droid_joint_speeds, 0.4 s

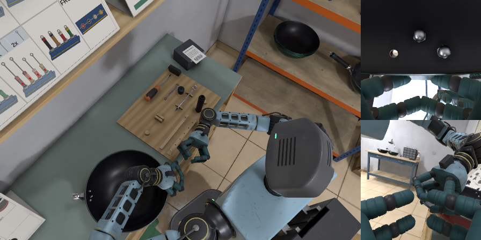R joints 24 28 -53 97 130 -72 -14, 288 62 134, -52 85 7, 84 49 21, 14, tips 19 -15 109, 19 15 109, -19 15 110, -19 -15 109. L joints 70 77 -96 133 -65 54 13, 264 116 90, -28 -67 -69, 91 -40 2, 20, tips 19 18 107, 19 -18 108, -19 -5 107, -19 5 107. Torso joints 726. Base. Camera 105 348 1090, 32 -34 -88, -60 -80 9

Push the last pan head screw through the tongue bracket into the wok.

[0.66, -0.12, -0.32, -0.21, -0.28, -0.33, 0.52, 0.88, 0.000, 0.000, 0.000, 0.000, 0.000, 0.000, 0.000, 0.000, 0.000, 0.000, 0.000, 0.000, 0.00, 0.00, 0.00, 0.00, 0.00, 0.00, 0.00, 0.96, 0.000, 0.000, 0.000, 0.000, 0.000, 0.000, 0.000, 0.000, 0.000, 0.000, 0.000, 0.000, 0.001, 0.000, 0.000, 0.000]
